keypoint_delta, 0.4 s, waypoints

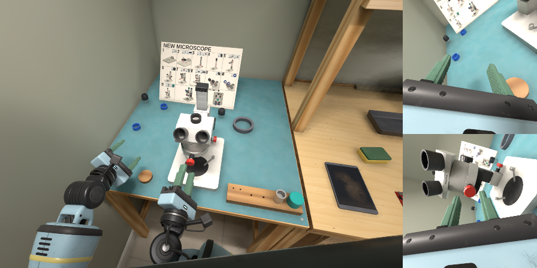R -43 491 298, 18 -1 98, 46 88 -7, 36. L -257 528 408, 21 32 92, 60 70 -38, 71. Base. Head -6 47. Camera 647, 0 73 68, 100 0 0

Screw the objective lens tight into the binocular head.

R500500500 L507483497428564462482549491 B500500500
